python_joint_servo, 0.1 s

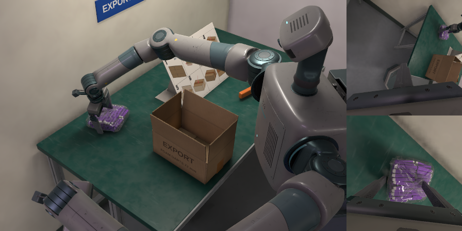R joints 81 50 -112 61 -96 72 37, 645 -598 40, -10 -28 -95, -34 -89 30, 128. L joints 99 37 -102 89 121 -67 33, 646 115 289, -9 -47 -88, -18 -86 47, 0. Torso joints 742. Base. Camera 502 790 1204, -9 -76 -64, -99 12 0
right.servo_j([1.419, 0.867, -1.949, 1.062, -1.683, 1.258, 0.649])
right.gripper.move(0.128)
left.servo_j([1.735, 0.649, -1.775, 1.551, 2.112, -1.172, 0.570])
left.gripper.move(0.000)
torso.move(0.742)
base.move(0.000, 0.000, 0.000)

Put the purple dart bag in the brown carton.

right.servo_j([1.413, 0.871, -1.946, 1.058, -1.676, 1.250, 0.638])
left.servo_j([1.735, 0.648, -1.775, 1.551, 2.113, -1.172, 0.571])
